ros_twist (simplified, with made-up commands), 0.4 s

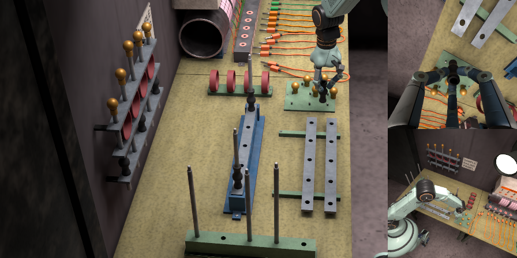R 291 -424 104, 0 0 -100, 100 -1 0, 19, tips 0 -15 147, 16 10 147, -16 9 146. Base. Camera 322 1302 1319, 18 -76 -63, -98 -17 -8

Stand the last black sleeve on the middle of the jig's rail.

twist: {linear: {x: 0.104, y: 0.129, z: 0.074}, angular: {x: 0.00, y: 0.00, z: 0.00}}
gripper: {position: 0.004}
thumb: {thumb_x: 0.000, thumb_y: 0.004, thumb_z: -0.002}
index: {index_x: -0.009, index_y: -0.009, index_z: -0.004}
middle: {middle_x: 0.005, middle_y: -0.003, middle_z: -0.003}
cmd_vel: {linear: {x: 0.000, y: 0.000}, angular: {z: 0.000}}
